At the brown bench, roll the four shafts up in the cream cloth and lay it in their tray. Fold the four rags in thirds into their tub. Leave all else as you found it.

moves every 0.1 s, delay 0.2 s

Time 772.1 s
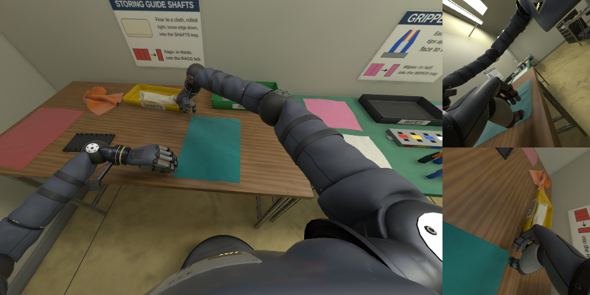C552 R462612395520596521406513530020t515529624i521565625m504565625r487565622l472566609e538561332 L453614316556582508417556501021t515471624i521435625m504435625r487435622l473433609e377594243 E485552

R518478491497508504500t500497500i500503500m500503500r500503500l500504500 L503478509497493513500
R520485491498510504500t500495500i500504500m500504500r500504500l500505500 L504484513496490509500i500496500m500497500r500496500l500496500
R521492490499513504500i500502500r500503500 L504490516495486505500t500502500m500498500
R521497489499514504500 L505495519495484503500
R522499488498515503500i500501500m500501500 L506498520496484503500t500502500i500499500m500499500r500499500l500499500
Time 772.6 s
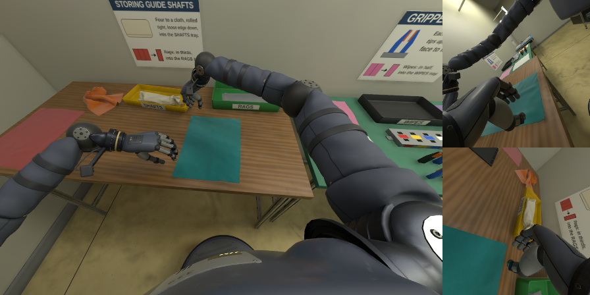C552 R471603391515598514412507546034t515523624i521571625m504571625r487572622l472574609e554556333 L453605322539592509410540482034t515478624i521428625m504429625r487428622l473426609e374586249 E485552

R523501489498515503500t500499500 L507500521496484503500m500499500
R522502489499515504500t500499500i500501500m500501500r500501500l500501500 L508500521495484503500i500499500m500499500l500499500
R522502489499514504500 L507499522495484503500
R523501488498514503500t500499500i500501500m500501500l500501500e524498495 L507499522496485503500i500499500m500499500r500499500l500499500
R523501488498515503500 L506500521496484503500
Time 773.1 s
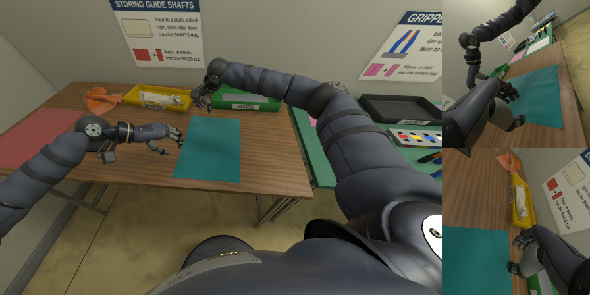C552 R483603384511599509427502568037t515521624i521573625m504573625r487574622l472575609e569557332 L456605333530595511418532453037t515479624i521427625m504427625r487427622l473425609e376583256 E485552

R522501488499515503500t500499500i500501500m500501500r500501500l500501500 L506500521495484503500t500501500i500499500m500499500l500499500e506491518
R522501488499514504500 L507500522495484503500
R523501489498514504500t500499500i500501500m500501500l500501500 L507499522495484503500i500499500m500499500r500499500l500499500
R523502489498515503500 L507499521495484503500
R522501489499515503500t500498500i500501500m500501500r500501500l501501500 L507500521495484504500t500501500m500499500r500499500l500499500
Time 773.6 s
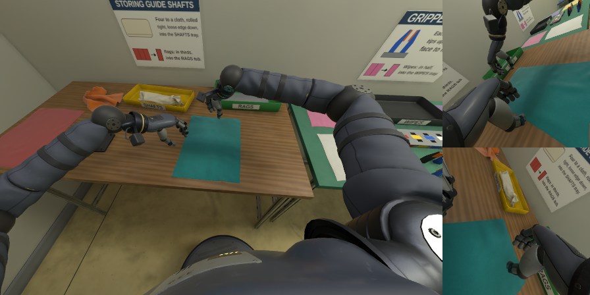C552 R495603378506600504448499585039t515520624i521574625m504574625r487575622l472576609e581557328 L459605345522597509434522429039t515480624i521426625m504426625r487426622l473424609e380580266 E485552

R522501488499514503500t500499500 L507500521496484504500
R523501488499514503500t500499500i500501500m500501500l500501500 L506500522496484503500t500502500i500499500m500499500r500499500l500499500
R523501488498515503500e518499491 L507500522495485503500t500501501
R522501488498515504500t500499500r500501500l500501500e517497491 L507500522495485503500t500501501m500499500r500499500l500499500
R522501489499514504500e517500490 L507500522495484503500
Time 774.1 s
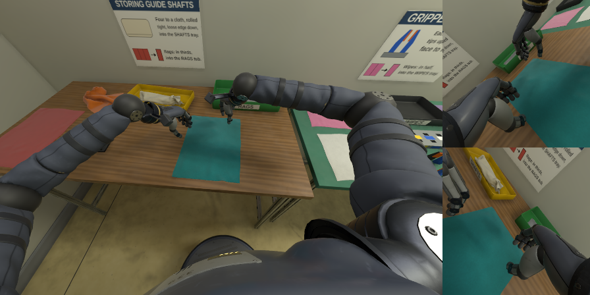C552 R507604372500600501473499596041t515519624i521575626m503575625r487575622l472577609e591558323 L463605357514599505456511411042t515482624i521425625m504425625r487424622l473422609e389578277 E485552

R523502488499514503500t500499500i500501500m501501500l500501500e515503490 L506500521496484504500t500501500i500499500r500499500l500499500
R523501488499514503500e514502490 L507499521496484504500
R521501489499514503500m500501500e513499491 L506499520496486503500
R513501493499509502500e509499494 L504500513497491502500
hold
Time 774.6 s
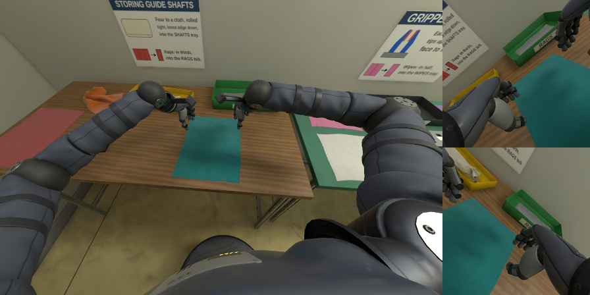C552 R518605366493600501499499600043t515518624i521576626m504576625r487576622l472578609e600559318 L466605368508600500483501401044t515483625i521424625m504424625r487423622l473421610e401574288 E485552

hold
hold
hold
hold
R498510500 L498510501
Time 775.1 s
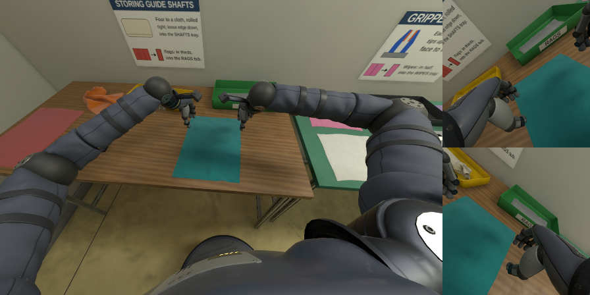C552 R519605365493600500502500600043t515518624i521576626m504576625r487576622l472578609e601558317 L466605369507600499486500401044t515483625i521424625m504424625r487423622l473421610e403573290 E485552

R495519501500501500500 L495520503501501500500
R494524501501501500500 L493524504
R494524502501501500500 L493523504501501500500
R495524501501501500500 L493523503501502500500
R496522501501501500500 L494522503
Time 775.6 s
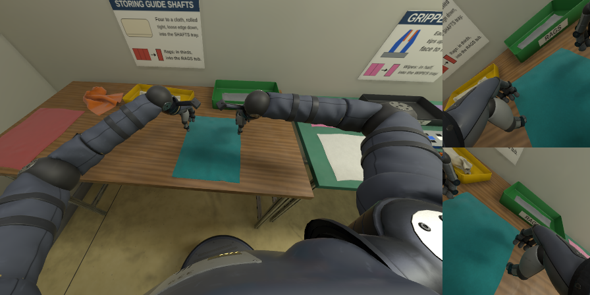C552 R517614366493600501503499600043t515518624i521576626m504576625r487576622l472578609e599563318 L464614370507600500484501401044t515483625i521424625m504424625r487423622l473421610e402578288 E485552

R497515500 L496516502
R499509500 L499509501
R500506500 L501506500501500500500
R500505500 L501505499
R500505500 L500505499
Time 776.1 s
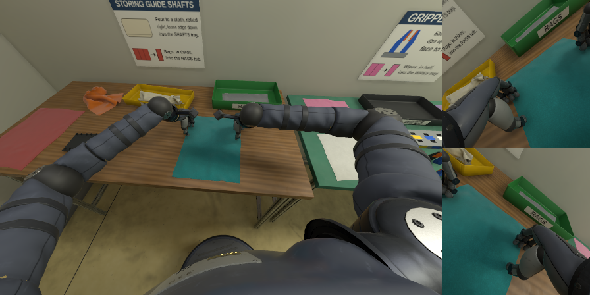C552 R516621366493600502504498600043t515518624i521576626m504576625r487576622l472578609e597566319 L462622372507600500483501401044t515483625i521424625m504424625r487423622l473421610e402581286 E485552

R500505500 L499505500
hold
hold
Rt501499501
hold
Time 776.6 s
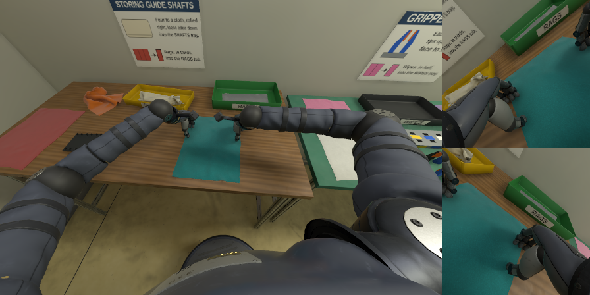C552 R516623366493600502504498600043t515518624i521576626m504576625r487576622l472578609e597567319 L462623372507600501483502401044t515483624i521424625m504424625r487423622l473421610e402582286 E485552

R500503499t501502500i500497500m500497500r500498500l500497500 Lt500497500i500503500m500503500r500503500l500503500
R500503498t501506499i499496499m500498499r500494500l500494500 L500503499t500493499m500502500r500506500l500506500
R500503497t501513498i499493499m500496499l500494500 L500503497t501486498i500506499m500503499
R500503497t501517496i499491498m500496499r500495500l500496500 L499503497t501481497i500508499m500504499r500504500l500504500
R500502497501501500500t501515497m500496500l500497500 L499503497t501485497i500508499m500505499r500503500l500503500
R500501496t501510498i500494499m500495500r500496500l500496500 L499502496t501490497i500507499m500506499r500504500l500504500
R500501496i500496500m500496500 L500502495t501494498i500506499m500506500r500505500l500505500
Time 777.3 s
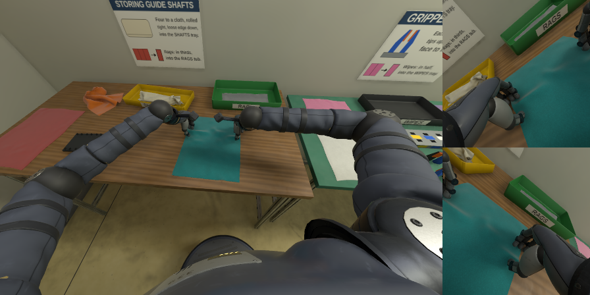C552 R516623365493600502504498600022t516532622i520567624m504572624r487570622l472572609e597568319 L462623371507600501483502401023t516468622i521432624m504428624r487430622l473428610e401583285 E485552

R500501496t500504499i500496500m500495500r500496500l500496500 L499501496501500499500t500496499r500504500
R500501496t500504499i500496500m500496500r500496500l500496500 L499501496t500497500i500503500m500503501r500504500l500503500
R500501496501500499500t500504499i500496499m500496500r500496500l500496500 L499501496t500497500i500503500m500503500r500503500l500503500
R500501496t500503500m500497500r500496500l500497500 L499501496500500500500t500497500m500503500r500503500l500503500
R499501496501500500500t500503500i500497500m500497500l501497500 L499501496501500500500t500497500i500503500m500504500r500503500l500504500
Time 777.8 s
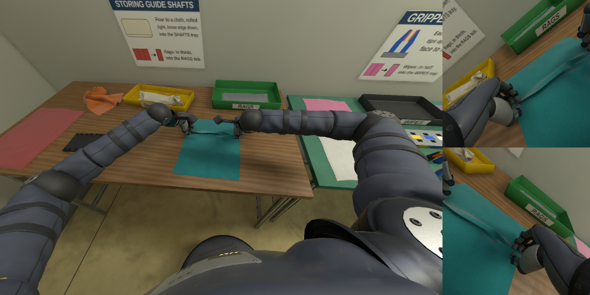C552 R516623363493600504505497600007t516541620i520560623m504565624r487564622l472566609e597568318 L462623369508600502483504402007t516459620i521439623m504435624r487436622l472434610e400584283 E485552

R500501496i500497500m500497500r500498500e501497500 L500501496t500497499i500503499r500503500
R500501496501500500500t500503499i500496500m500497500r500498500l500498500 L499501497501500500500t500497499i500503499m500503500r500503500l500503500
R500501497502500500500t500504499i500496499m500496500r500497500l500497500 L499501497502500500500t500496499i500504499m500503500r500503500l500503500
R500501497502500500500t500505499i500496499 L499501497
Ri500496499m500496500r500498500 L500501498501500499500
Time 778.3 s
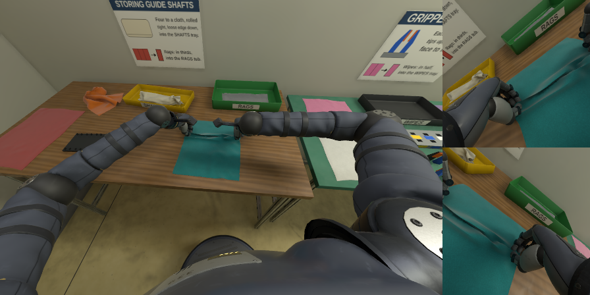C552 R516623361494600506505494600003t517543621i520558624m504562624r487560622l472562609e597568318 L461624367508600504483506402001t517456620i521442623m504440624r487441622l472439610e398585282 E485552

R500501499501500500500t500505498i500495498r500498500l500498500 L500501499t500495499i499505499m500502500r500502500l500501500e497498499
Rt500505498i500494498m500497499r500498500 Lm500502500l500501500
Rt500506498l500498500
R500501500 Lt500494498i500507498m500503500r500502500l500502500
hold
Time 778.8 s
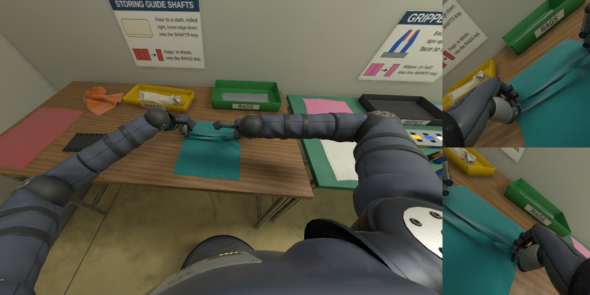C552 R516623361493599509505492600000t517544621i521558624m504559624r487557622l472559609e598568318 L461623366508599506483508402000t516456621i520441624m504441624r487443622l472441610e397584281 E485552

Ri500493498r500499500 Lm500503499
Rm500498500 Lt500493497i500507498m500503499r500501500l500501500
hold
Rl500499500
Rt500506498i499493498m501498499r500499500 Ll500501500
Li499508498m500502500
Rt500507498
R500500500i500492498 L499500500t500492497r500501500
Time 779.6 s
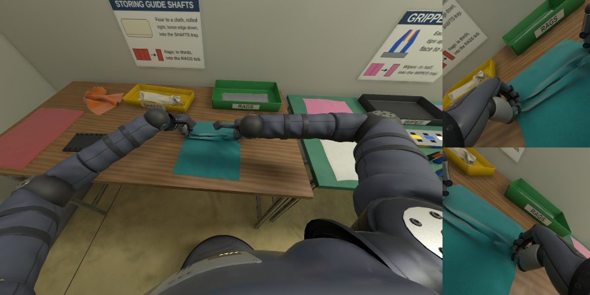C552 R516623361493599509505492600000t517544621i521558625m504558624r487555622l472557609e598568318 L461623366508599506483508402000t516456621i521442625m504444624r487446622l472444610e397584281 E485552

R500499500m500497500l500499500 L499499500i500508497m500503499l500501500
R500499501r500499500 L500498501t501491497
R500497501t500508497i499491497l500499500 L500497501r500501500
R500494500t500509497m500497499r500498500l500499500 L500493500
R500491500l500499500 L500491500
R500490500l500499500 L500490500
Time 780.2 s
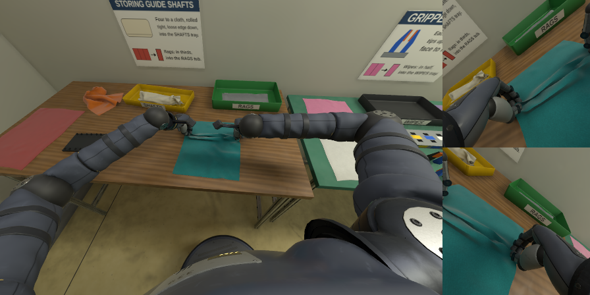C552 R516622360494599508505492600000t517543622i521557625m505556624r487554622l472556609e598567318 L461623366508599506483507402000t516456622i521442625m504445624r487447622l472445610e397583281 E485552

R500489500t500510496i500490497r500499500l500499500 L500489500i499509497
R500487500l500499500 L500487500
R500486500m500499500 L500486500
R500486500m500498500l500499500 L500486499
R500488500r500499500 L500487500t501491497l500501500
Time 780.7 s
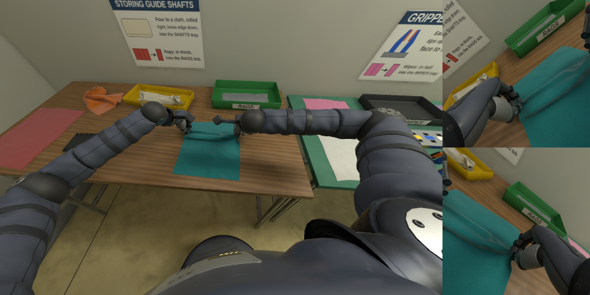C552 R516616360493599508505492600000t517544622i521557626m505554624r487552622l472554609e598565318 L461617366509599506483507402000t516456622i521442625m504445624r487447622l472445610e396581282 E485552

R500493500i499490496 L500493500
Rt500511496
Lm500503499r500501500
L500500500t501491496
Ri499489496l500499500
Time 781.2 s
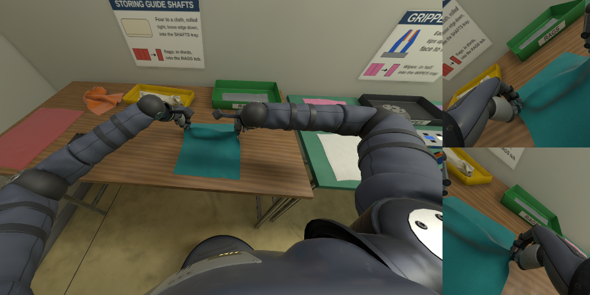C552 R516612360494599508505492600000t517544622i521557626m504553624r487551622l472553609e598564318 L461613366508599506483507402000t516455622i521442625m504445624r487448622l472446610e396580283 E485552

hold
R499494499500499500500m500498499 L500494499501499500500
R498480498502498500500 L498480496503498500500
R497468497504498500500e500485502 L496468493504498500500
R496463496505498499500 L496463491504498500500
R496463496504497499500 L496463491504498500500
R496464497504497499500 L496464492504497500500
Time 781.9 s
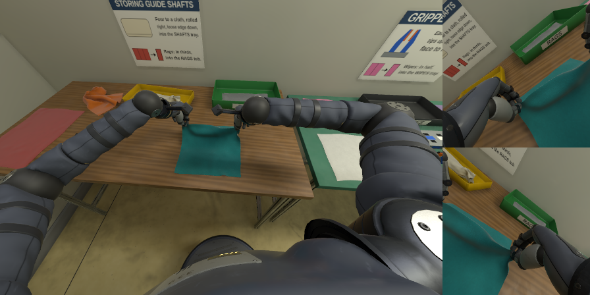C552 R515603360493599512503488599000t517544622i521557626m504553624r487551622l472552609e598559319 L460603364508599510485512402000t516455622i521442625m504445624r487448622l472446610e393576282 E485552

R496465497504497500500 L496464492504497500500e493484500
R495465497504497500500 L496465491504497500500e492483499
R494466498505497500500 L494467489505497500500
R492468499505495500500 L493468488505495501500
R490471500505493500500e499486501 L492471488505493501500
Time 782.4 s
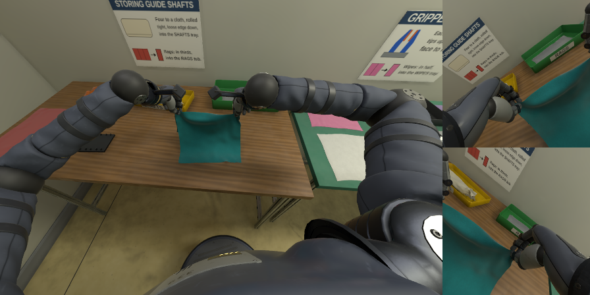C552 R512584358493598519497480598000t517544622i521557626m504553624r487551622l472552609e597552320 L458584360508598519491520402000t516455622i521442625m504445624r487448622l472446610e389568281 E485552

R489473501505492501500 L491472487505492501500
R489473501505492501500 L491473486504492501500
R488473501505492501500 L491472486504492501500
R488472501505491501500 L490473486505491501500
R488473501505491501500 L490473486505491501500e495484498
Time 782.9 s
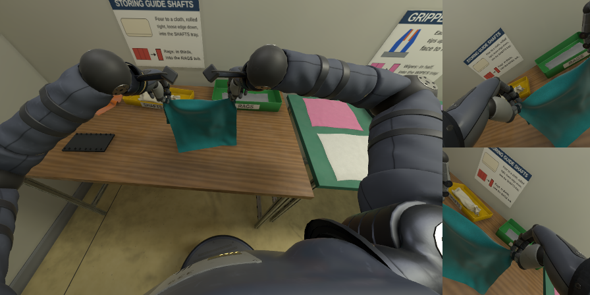C552 R507568359489596527485471595000t517544622i521557626m504553624r487551622l472552609e595546321 L453568353503596528503528404000t516455622i521442625m504445624r487448622l472446610e387562281 E485552

R488473501505492501500 L491473485505492501500
R489473501505492501500 L491473485505492501500
R489473501505492501500 L491474486505492501500
R488473501505492501500 L491473486504492501500
R490478501505493501500e498491500 L492477488504493501500
